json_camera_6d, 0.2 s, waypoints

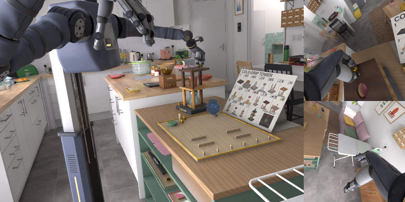R -60 -124 509, 9 97 24, 96 -3 -26, 96, tips 15 -12 123, 21 106 124, 4 106 125, -13 107 122, -28 104 102. L 329 -248 1671, 5 97 22, -79 17 -59, 10, tips 15 -30 125, 15 -64 126, 7 -45 65, -10 -42 59, -22 -41 53. Base. Camera 496, -9 -97 -24
{"right": {"position": [-0.060, -0.124, 0.509], "rotation": [0.249, -0.257, 0.934, 0.964, -0.027, -0.265], "gripper": 0.096, "thumb": [0.015, -0.012, 0.123], "index": [0.021, 0.106, 0.124], "middle": [0.004, 0.106, 0.125], "ring": [-0.013, 0.107, 0.122], "little": [-0.028, 0.104, 0.102]}, "left": {"position": [0.329, -0.248, 1.671], "rotation": [0.611, 0.147, -0.778, -0.790, 0.173, -0.588], "gripper": 0.010, "thumb": [0.015, -0.030, 0.125], "index": [0.015, -0.064, 0.126], "middle": [0.007, -0.045, 0.065], "ring": [-0.010, -0.042, 0.059], "little": [-0.022, -0.041, 0.053]}, "base": [0.000, 0.000, 0.000]}

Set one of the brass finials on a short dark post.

{"right": {"position": [-0.060, -0.124, 0.509], "rotation": [0.249, -0.257, 0.934, 0.964, -0.027, -0.265], "gripper": 0.096, "thumb": [0.015, -0.012, 0.123], "index": [0.021, 0.106, 0.124], "middle": [0.004, 0.106, 0.125], "ring": [-0.013, 0.107, 0.122], "little": [-0.028, 0.104, 0.102]}, "left": {"position": [0.328, -0.260, 1.668], "rotation": [0.612, 0.144, -0.778, -0.789, 0.175, -0.589], "gripper": 0.013, "thumb": [0.016, -0.028, 0.124], "index": [0.015, -0.066, 0.126], "middle": [0.007, -0.045, 0.064], "ring": [-0.010, -0.042, 0.059], "little": [-0.022, -0.041, 0.053]}, "base": [0.000, 0.000, 0.001]}
